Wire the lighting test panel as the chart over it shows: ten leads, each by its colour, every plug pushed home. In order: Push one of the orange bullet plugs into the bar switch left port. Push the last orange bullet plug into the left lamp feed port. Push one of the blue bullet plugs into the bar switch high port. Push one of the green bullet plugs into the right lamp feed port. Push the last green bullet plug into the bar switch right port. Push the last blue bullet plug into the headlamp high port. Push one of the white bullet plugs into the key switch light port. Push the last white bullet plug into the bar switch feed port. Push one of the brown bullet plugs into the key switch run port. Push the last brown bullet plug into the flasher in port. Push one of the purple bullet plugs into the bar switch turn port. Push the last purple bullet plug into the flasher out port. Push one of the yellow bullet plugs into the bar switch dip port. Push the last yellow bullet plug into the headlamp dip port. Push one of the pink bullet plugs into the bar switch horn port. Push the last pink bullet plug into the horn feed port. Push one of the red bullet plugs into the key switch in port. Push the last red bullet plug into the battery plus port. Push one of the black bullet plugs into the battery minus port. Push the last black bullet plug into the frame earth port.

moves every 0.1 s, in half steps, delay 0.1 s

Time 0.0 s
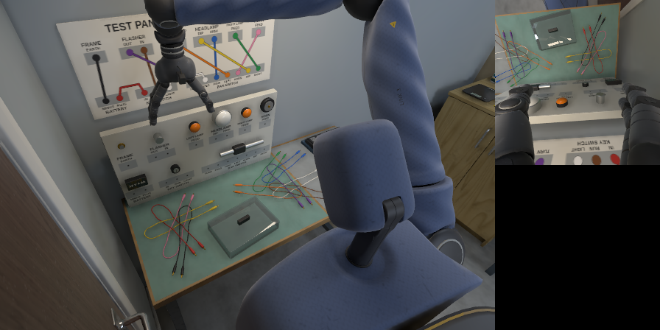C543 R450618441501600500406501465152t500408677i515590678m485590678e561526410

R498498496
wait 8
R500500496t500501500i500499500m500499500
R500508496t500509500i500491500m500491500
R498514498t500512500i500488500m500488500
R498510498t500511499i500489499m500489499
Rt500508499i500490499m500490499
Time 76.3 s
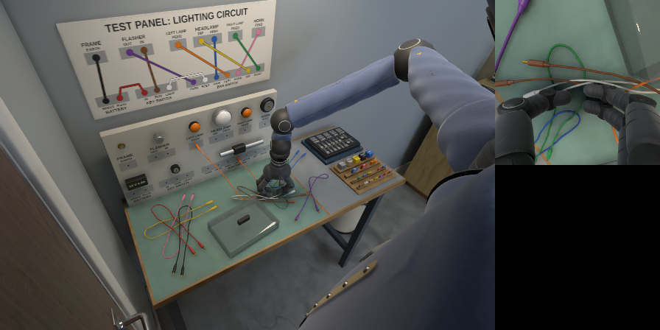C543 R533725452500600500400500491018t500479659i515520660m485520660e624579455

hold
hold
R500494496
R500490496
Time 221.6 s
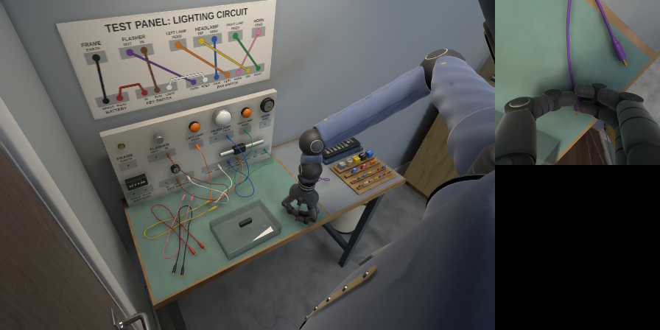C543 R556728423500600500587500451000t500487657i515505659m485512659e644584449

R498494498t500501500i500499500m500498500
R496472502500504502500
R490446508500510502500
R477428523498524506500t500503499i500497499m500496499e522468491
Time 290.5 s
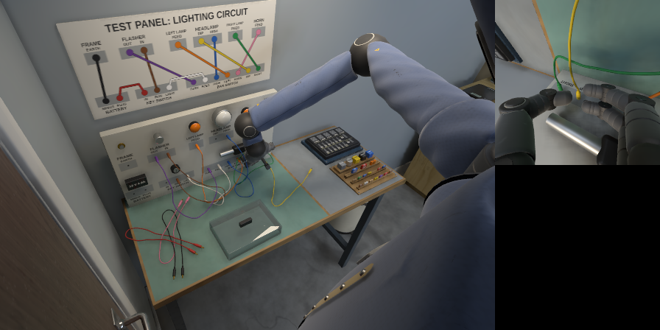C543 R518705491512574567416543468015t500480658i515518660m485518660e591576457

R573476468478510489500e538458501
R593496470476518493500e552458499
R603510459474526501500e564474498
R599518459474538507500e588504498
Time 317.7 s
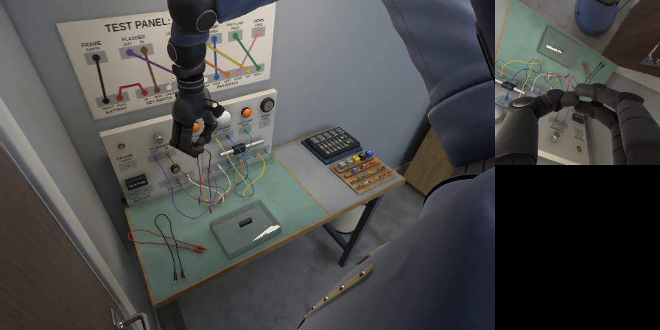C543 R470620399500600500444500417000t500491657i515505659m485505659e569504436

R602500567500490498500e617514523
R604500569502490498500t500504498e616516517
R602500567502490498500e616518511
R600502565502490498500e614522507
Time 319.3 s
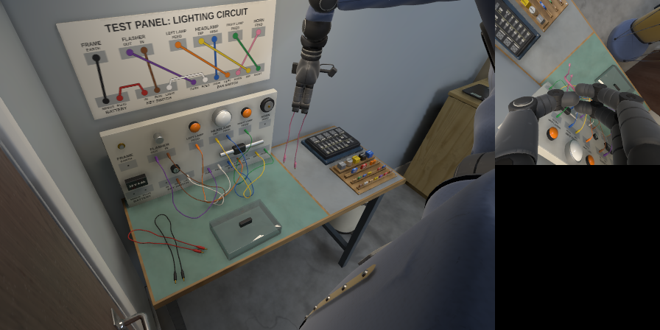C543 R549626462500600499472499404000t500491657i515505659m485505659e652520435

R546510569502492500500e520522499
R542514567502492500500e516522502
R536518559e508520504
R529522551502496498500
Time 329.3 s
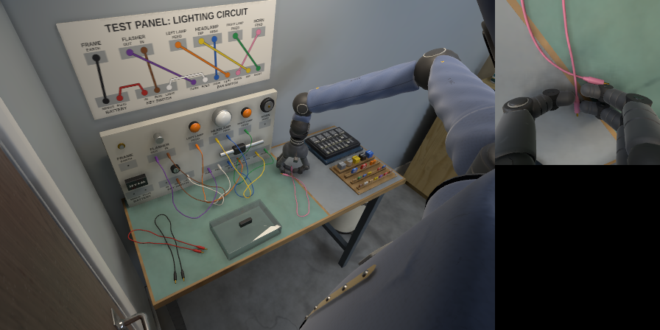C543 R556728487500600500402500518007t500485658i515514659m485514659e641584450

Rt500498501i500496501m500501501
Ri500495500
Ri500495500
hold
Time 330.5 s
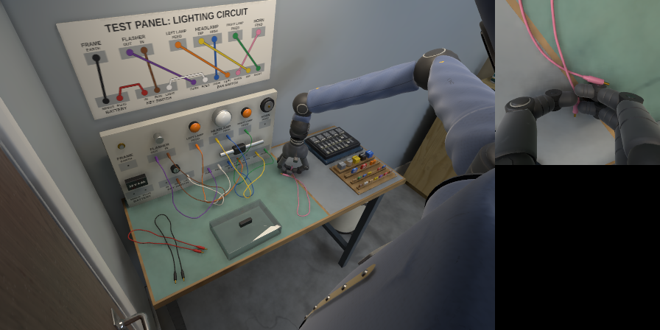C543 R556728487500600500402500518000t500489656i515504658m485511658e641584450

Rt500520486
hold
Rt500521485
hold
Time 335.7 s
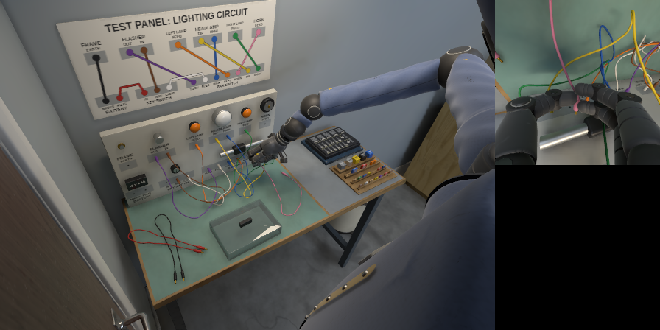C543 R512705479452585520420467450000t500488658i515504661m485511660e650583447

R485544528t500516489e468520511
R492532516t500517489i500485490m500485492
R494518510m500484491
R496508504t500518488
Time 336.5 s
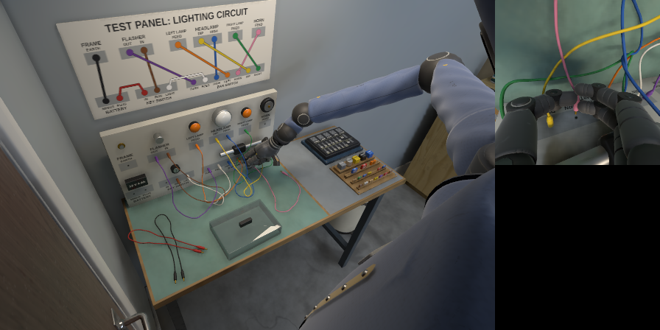C543 R509715485451585521420466450000t500488658i515504661m485511660e644586449

R494494506
R488492512
R488494510t500515491i500487492m500487493
R490496506t500517489i500485490m500485492
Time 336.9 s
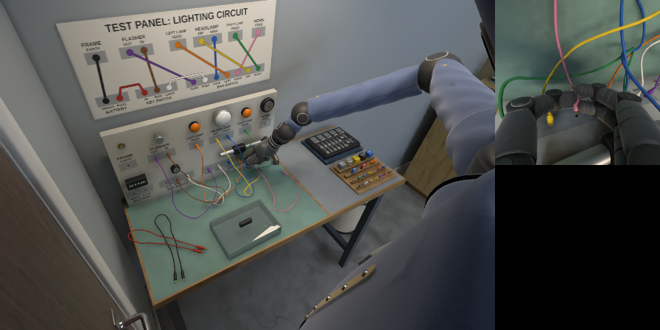C543 R508715487451585521420466450000t500488659i515504661m485511660e643586449

R490496506t500519487i500483488m500483490
R488496506t500521484i500481486m500481488
R488496506t500522484m500480488
R488496510i500480486
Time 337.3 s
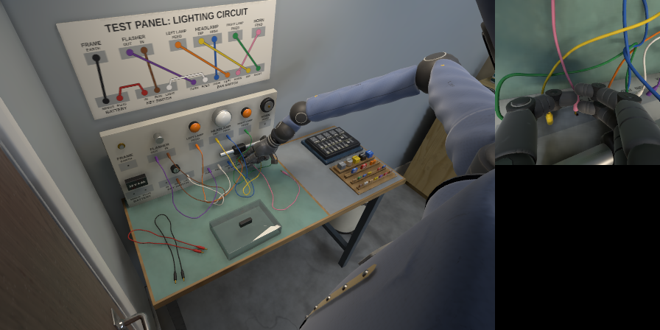C543 R507715488451585521420466450000t500488658i515504661m485510660e642586450

Rt500523483m500480488
Ri500480485
Rt500524482m500479487
Ri500479485
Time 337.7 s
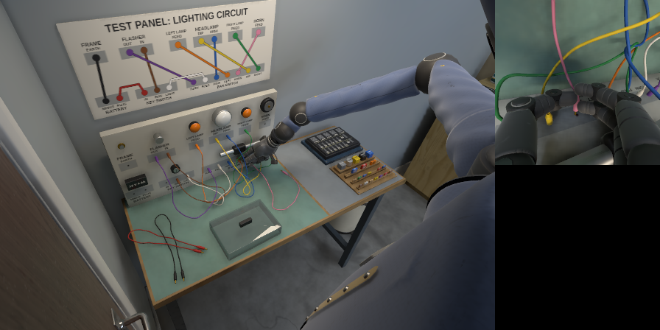C543 R507715488451585521420466450000t500488658i515504661m485510660e642587450

hold
R494494504
R500494496
R504496488
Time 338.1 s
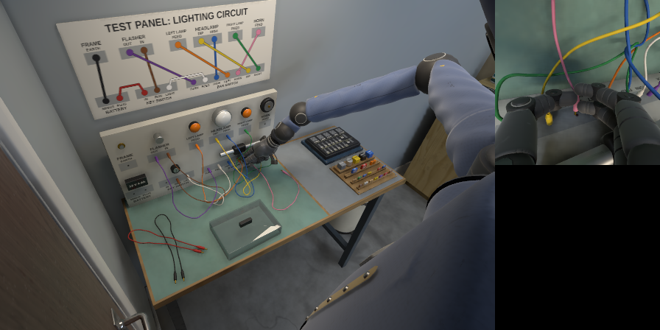C543 R507715488451584522420466450000t500489658i515504661m485510660e642587449

R509496480
R510496482
hold
Rt500522484i500481486m500481488
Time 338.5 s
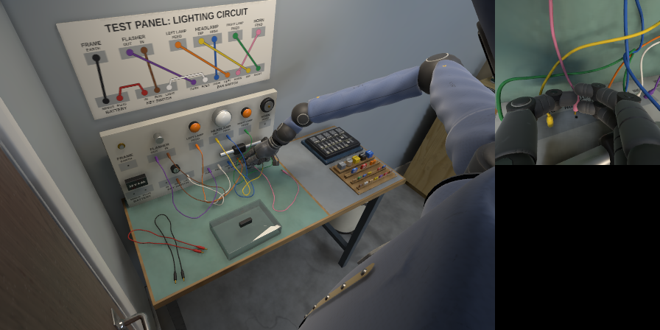C543 R508715486451585521420466450000t500489658i515504661m485510660e644587449

Rt500519487i500484489m500484491
Rt500516490i500486491m500486493
R498498496504500504500t500513492i500489493m500489494e500498500
R498500496510500508500t500512492m500489494e510506496
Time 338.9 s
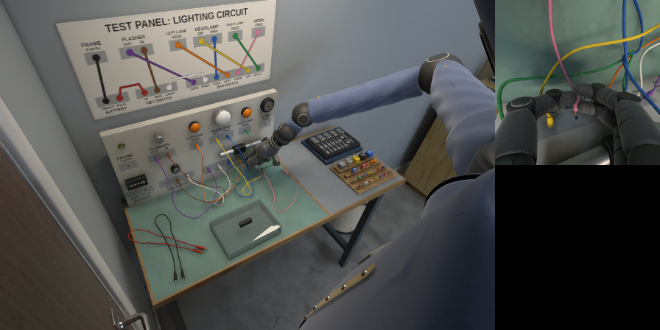C543 R509715486451585521420466450000t500488659i515504661m485510660e644587449

R498502498514498510500
R496502496514498510500t500514491i500488492m500488493
R496502496512500510500t500516489i500486490m500486492
R498500498510500508500t500519487i500484488m500484490
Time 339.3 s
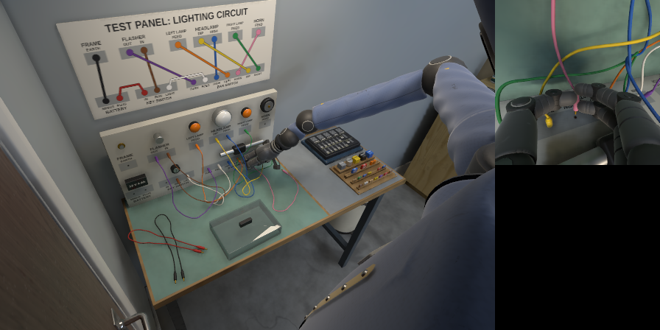C543 R508716486446579527423466446000t500488659i515504661m485511660e647588447

R500500496508500504500t500521485i500482487m500482489
R500498498504500502500t500523483i500481486m500480488
Rt500520486i500483488m500482490
Rt500517489i500486490m500485492
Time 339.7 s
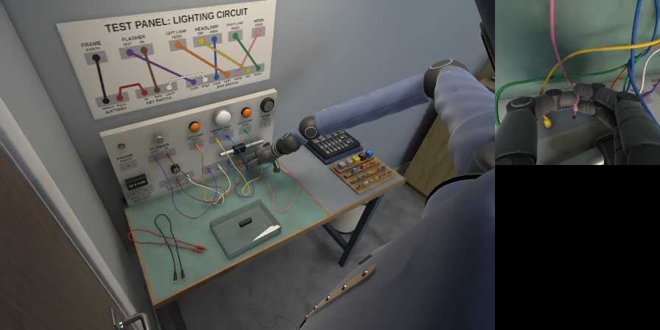C543 R507717486443576532424467444000t500488659i515504661m485511660e649590447

R500496496t500514491i500488492m500488493
R498494502t500513492i500489493m500489494
R494490510
R492492512
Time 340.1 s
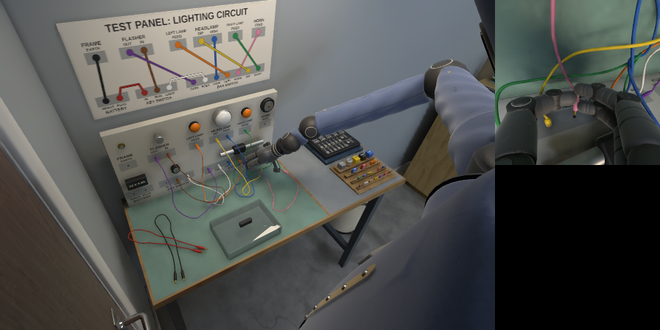C543 R507716487443576531424466444000t500488659i515504662m485510660e649590447

R492494510
R492496506t500515490i500487491m500487493
R492498504t500518488i500485489m500485491
R492498506t500520486i500483488m500483490
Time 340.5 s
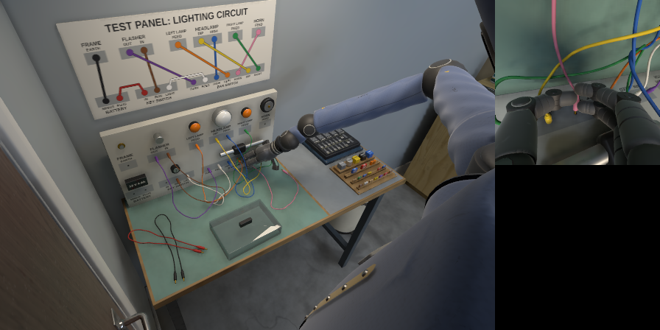C543 R506716489443576532424466444000t500488659i515504662m485510660e648590447

R492496508t500522484i500481486m500481489
R492496508t500524481i500479484m500479487
Rt500525480i500479483m500478486
hold
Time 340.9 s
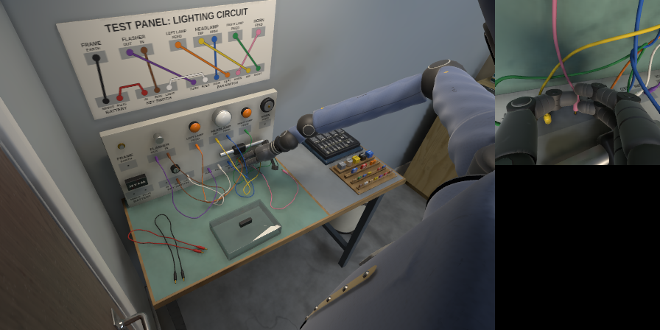C543 R506716489443576532424466445000t500489659i515503661m485511660e647591447

hold
R494492504506502490500
R494488504515508480500
R492482504523510473500e445480521
R492474502529512467500
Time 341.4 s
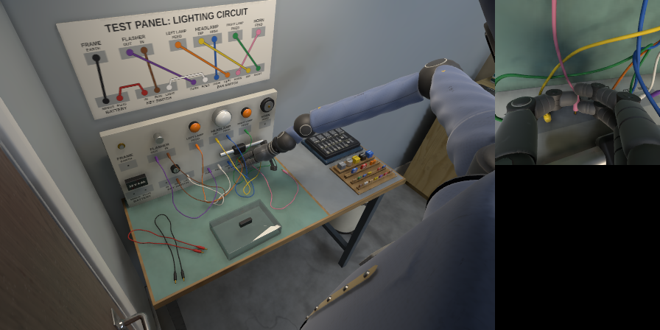C543 R506716489452578540419478446000t500489659i515503661m485511660e641589450

R492468502531516467500
R490464504529518471500
R486468508520514481500
R482474512510510492500
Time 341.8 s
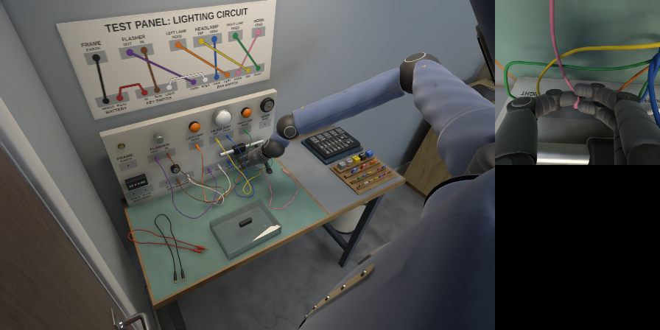C543 R507714489472577557412504452000t500488659i515503660m485511662e629588453

R482482516506510496500t500526479i500480486m500476483
R480484519504510500500
hold
hold
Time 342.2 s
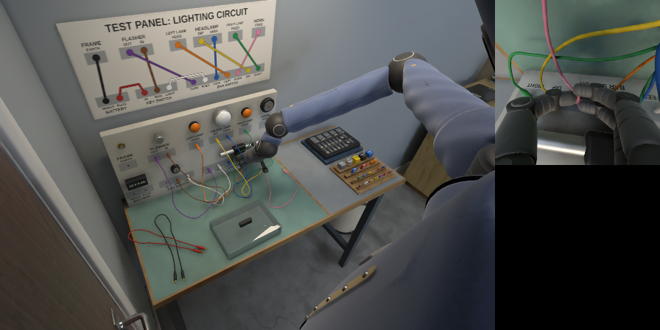C543 R506711491479576562409508459000t500488660i515502659m485512663e621589455

R492492504
R500496498t500526480i500481487
R500496496t500519485i500489491m500482487
R500496496t500505494i500504497m500495494
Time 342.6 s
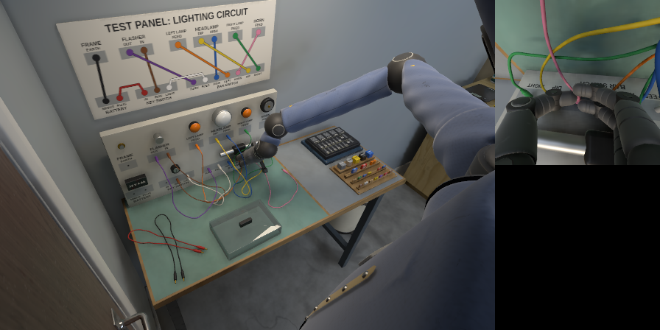C543 R506712491479575562409508459000t500488660i515502660m485512663e622589455

Rt500494499i500516501m500504497
Rt500492500i500518503m500506498
Rt500492500i500518504m500507499
Rt500496500i500514503m500504500
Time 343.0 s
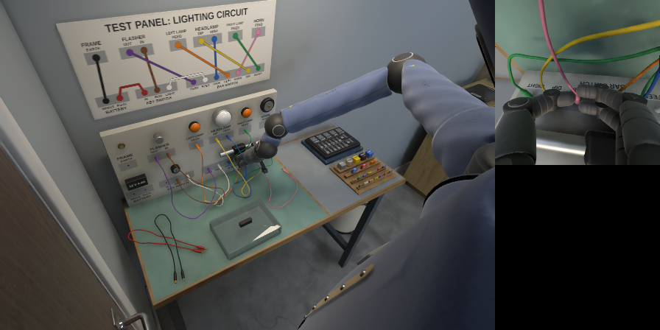C543 R506711491479575563409508459009t500482659i515512658m485516660e622589455

Rt500499500i500512503m500501500
Ri500511503
R498492488i500510503
R500486482i500509503
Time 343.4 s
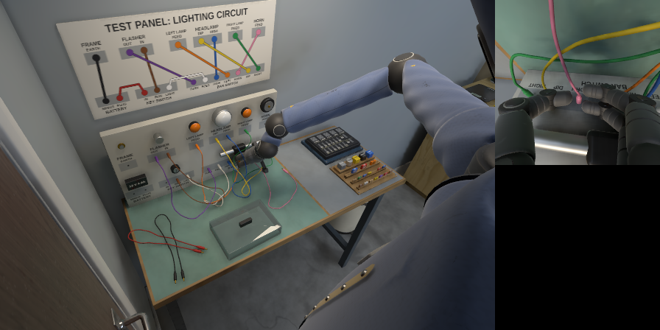C543 R507711491479575563409509459015t500480658i515518659m485518660e623589454

R505470468498500498500t500501500i500508503e502484500
R515456456492500494500i500506503
R535448455486500490500i500503502
R557452457480500489500i500495499
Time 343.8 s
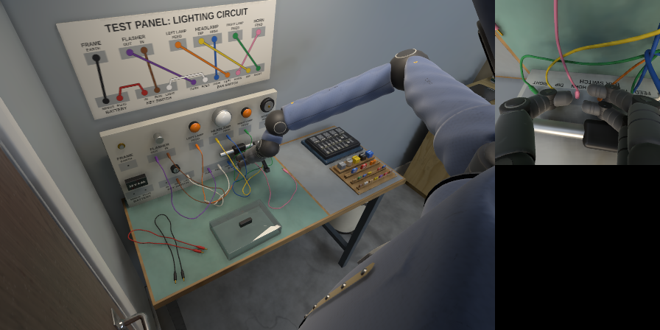C543 R508706486480577561410509458018t500481658i515525662m485518660e623585455

R573458454476498487500i500493498e556466491
R581468452474492487500i500493498e568466482
R577470454474486487500e576470480
R573472462474482487500e577478478
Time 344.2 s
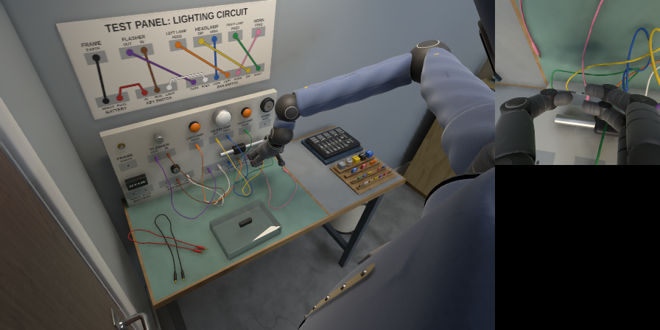C543 R523698476485587547412509454015t500481658i515520661m485518660e636578452

R580476496476480487500e583482472
R589484532476480489500e585484468
R583506550474478487500
R567534550474476485500
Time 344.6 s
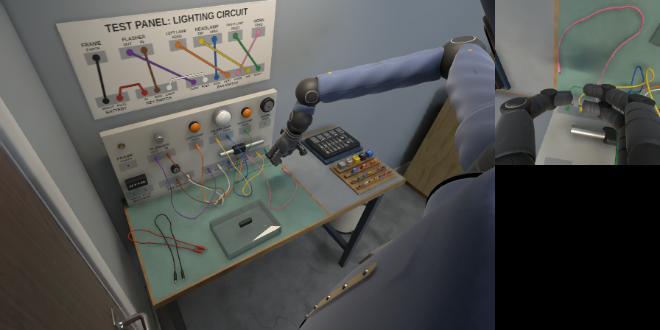C543 R541693475487595528420507440014t500481658i515518660m485518660e654573446

R537566543474478485500
R515592530476480483500
R502594518482482484500e425530528
R500580510488488490500e437526522
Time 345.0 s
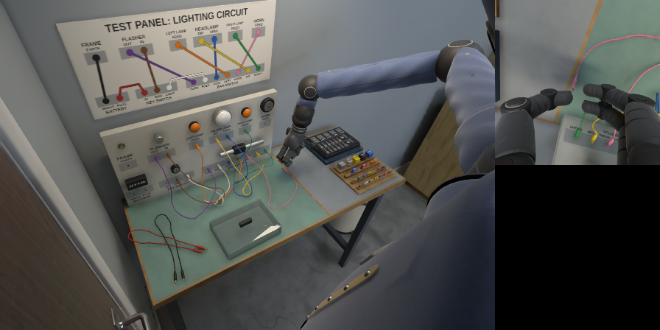C543 R551711485497600504434501425014t500481658i515518660m485518660e645579449

R502552502496494494500
R504526496
R502506498
hold
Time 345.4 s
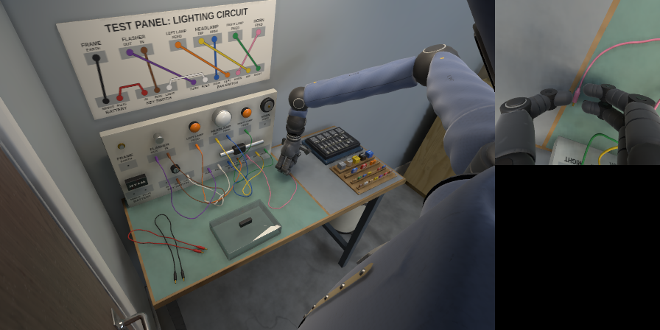C543 R552722486501600500437500422014t500481658i515518660m485518660e640581451

R498496498500500500500
hold
R498498496500502500500
R498502496500514500500
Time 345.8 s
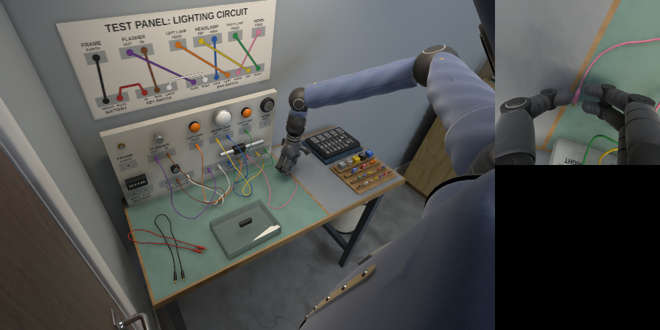C543 R552722486500600500437500422014t500481658i515518660m485518660e639582451

R496506496500526500500
R496508494500532500500
R496510494500530500500
R498512496502518500500
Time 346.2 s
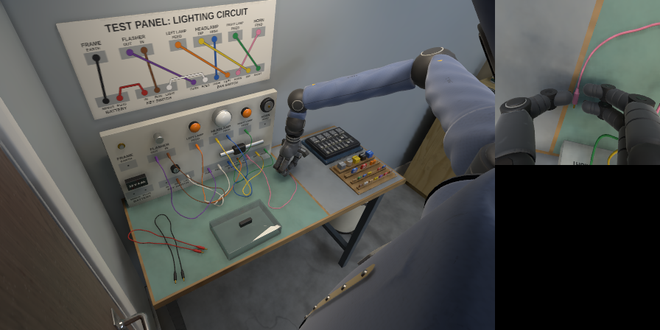C543 R551724485501600499423500436014t500481658i515518660m485518660e639584451

R500514498
R500514498
R500512498
hold
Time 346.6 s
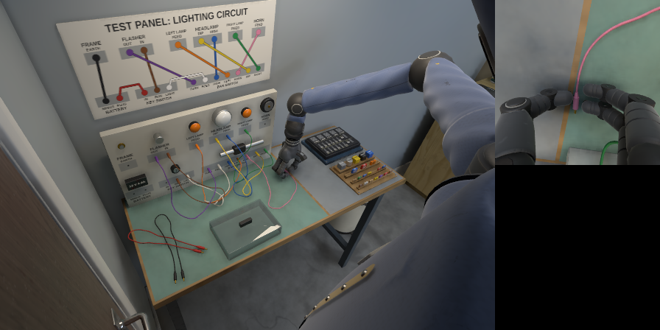C543 R551728485501600500420500440014t500481658i515517660m485518660e638586451

R500504496500500500500t500502501i500496501m500496501
Rt500503501
R500506498i500496501m500496501
Rt500504500i500495500m500495500
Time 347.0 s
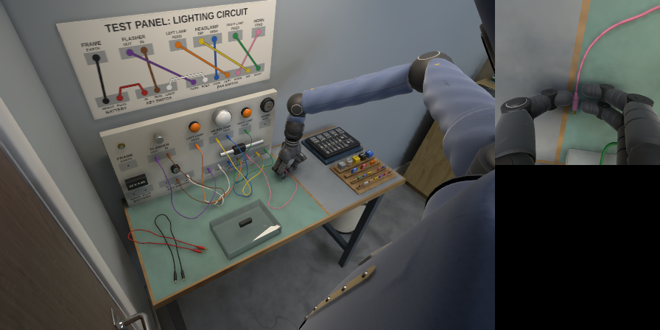C543 R550728485500600500420500440009t500483658i515514660m485515660e638586451

Rm500495500
Rt500503500i500496500
Rt500498501i500496501m500501501
Ri500496501
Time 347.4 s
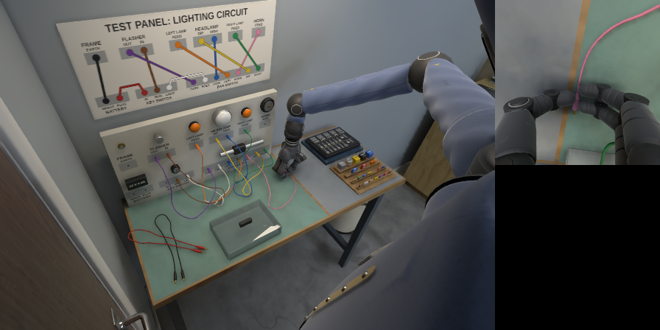C543 R550728485500600500420500440003t500486658i515511659m485511659e638586451

Ri500496501
Ri500496501
Ri500496501
Ri500496501
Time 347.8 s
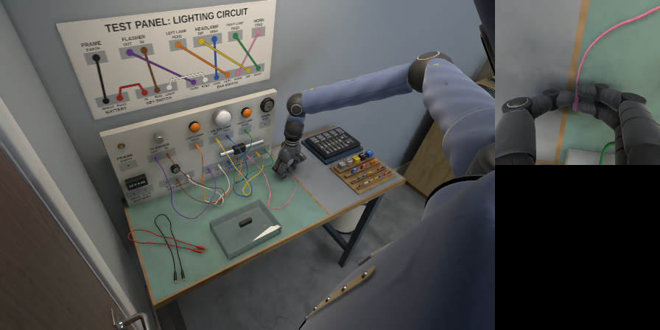C543 R550728485500600500420500440003t500484658i515508659m485512659e638586451

Rt500500501i500500501m500500501
Rt500503499i500499499m500498499
Rt500504499i500498499m500497499
hold
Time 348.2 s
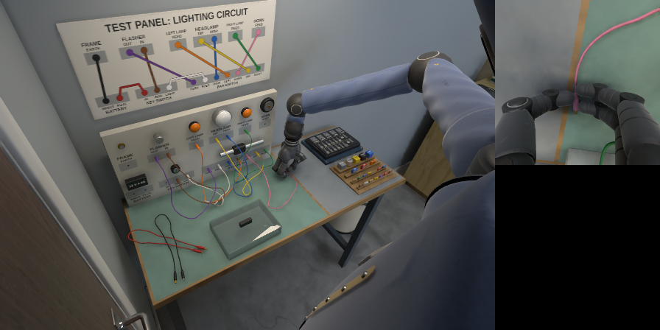C543 R550728485500600500420500440002t500484658i515506659m485512659e638586451

Rt500504499i500497499m500497499
hold
Rt500505498m500496499
Rt500503499m500497499
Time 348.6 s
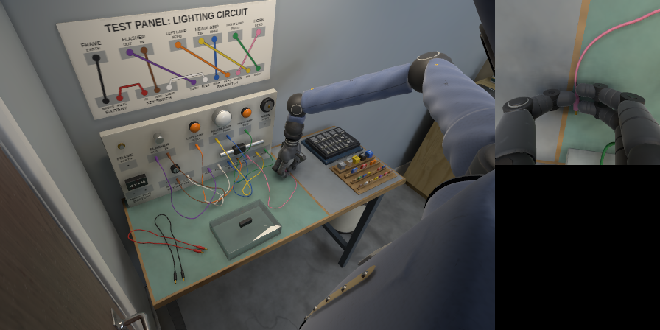C543 R550728485500600500420500440001t500486657i515506659m485512659e638586451

Rt500502500i500498500m500498500
hold
R504500496
R502492496
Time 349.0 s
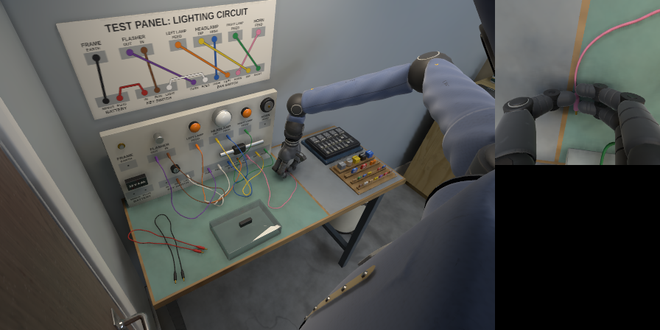C543 R550728485500600500420500440001t500486658i515506659m485512659e638586451

R500470496502500500500
R494444498504502502500m500497499e514472498
R484418500508504506500t500503499i500497499m500497499
R474402503514506510500t500504498m500496498
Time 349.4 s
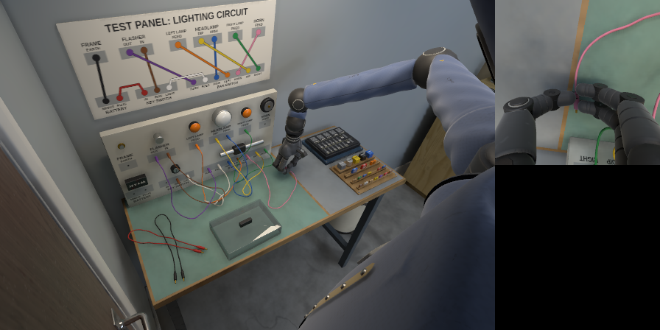C543 R549717486498600503419500442001t500486658i515506660m485511660e642581450

R464394505518508514500i500496498
R458396509522510515500t500505498m500495498e534468489
R454394511524512515500i500496498
R454396511524512515500t500506497i500495497
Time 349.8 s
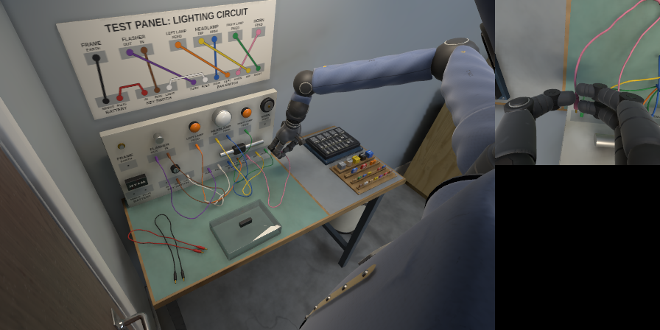C543 R540694489488597521415500448000t500486659i515506660m485511660e650574447

R454406511522510513500m500494497
R458422513520508511500t500507496i500494497m500493497
R466452519514506508500e492492504
R473482525508504504500t500508495m500493496e484494504
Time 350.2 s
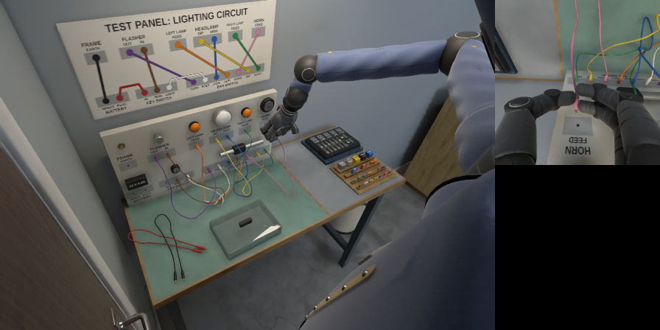C543 R531678493482592535411500454000t500486659i515505660m485511661e650570447

R481498521504502502500t500509495i500493496m500492496
R488506512502500502500
Rm500491496
Rt500510494i500492495m500491495
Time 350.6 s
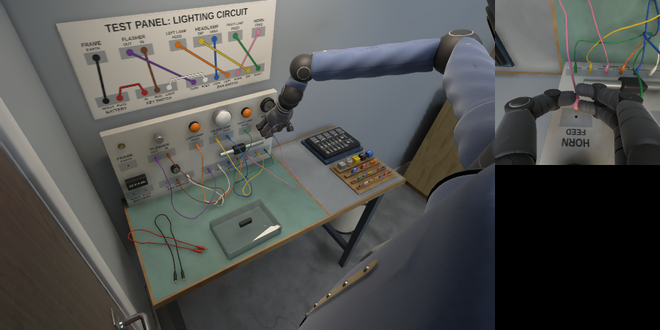C543 R528679497481591537411500454000t500486659i515505660m485511661e647570448

Rt500511494m500490495
Ri500491495
Rt500512493
R498498498i500490494m500489494
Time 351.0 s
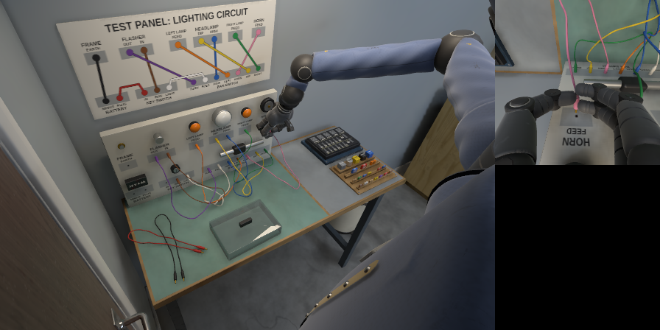C543 R528678497481591537411500454000t500487659i515505660m485511661e648570448

Rm500488494
Rt500513492
hold
hold
